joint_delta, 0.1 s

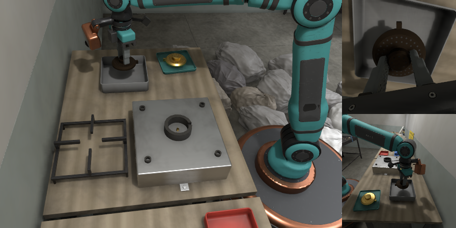R joints 8 14 88 1 78 -43, 789 -100 95, 0 1 -100, -57 82 1, 35. Camera 616 717 666, -1 -70 -72, -100 -5 7

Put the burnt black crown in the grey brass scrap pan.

R502506523500471498465
